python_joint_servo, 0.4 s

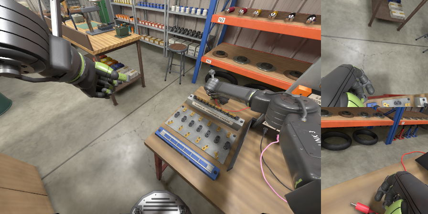R joints 81 31 -104 59 -131 78 -39, 659 -366 17, 39 -2 -92, -4 -100 1, 11, tips 17 28 106, 18 65 108, 6 44 74, -10 40 66, -21 39 59. L joints 138 53 -101 135 -86 74 -14, 390 102 340, 37 -73 -57, -50 -68 54, 11, tips 18 -28 107, 18 -65 108, 7 -44 74, -10 -40 66, -22 -39 59. Torso joints 437. Base. Head 0 47. Camera 103 0 545, 68 0 -73, 0 -100 0
right.servo_j([1.421, 0.549, -1.813, 1.028, -2.288, 1.357, -0.685])
right.gripper.move(0.011)
right.move_thumb(0.017, 0.028, 0.106)
right.move_index(0.018, 0.065, 0.108)
right.move_middle(0.006, 0.044, 0.074)
right.move_ring(-0.010, 0.040, 0.066)
right.move_little(-0.021, 0.039, 0.059)
left.servo_j([2.406, 0.921, -1.761, 2.356, -1.497, 1.286, -0.239])
left.gripper.move(0.011)
left.move_thumb(0.018, -0.028, 0.107)
left.move_index(0.018, -0.065, 0.108)
left.move_middle(0.007, -0.044, 0.074)
left.move_ring(-0.010, -0.040, 0.066)
left.move_little(-0.022, -0.039, 0.059)
torso.move(0.437)
base.move(0.000, 0.000, 0.000)
head.move(0.000, 0.822)

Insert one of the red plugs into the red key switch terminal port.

right.servo_j([1.417, 0.539, -1.812, 1.007, -2.286, 1.348, -0.691])
right.move_index(0.018, 0.066, 0.107)
left.servo_j([2.405, 0.921, -1.761, 2.355, -1.497, 1.286, -0.240])
left.move_thumb(0.018, -0.028, 0.106)
left.move_ring(-0.010, -0.040, 0.065)
left.move_little(-0.021, -0.039, 0.059)
head.move(0.002, 0.821)
